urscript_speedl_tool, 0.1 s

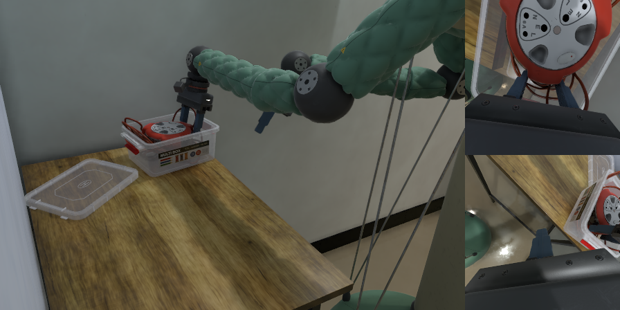R 92 456 1113, -48 79 -38, -87 -47 13, 0. L -115 493 1178, -17 97 -16, -69 0 72, 54. Camera 1326, 1 44 90, 100 -3 0

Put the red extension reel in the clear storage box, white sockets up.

speedl(in_tool([0.000, 0.000, 0.000, 0.00, 0.00, 0.00]), a=5) # right
rq_move(255) # right
speedl(in_tool([0.003, 0.002, 0.003, 0.00, 0.00, 0.00]), a=5) # left
rq_move(88) # left
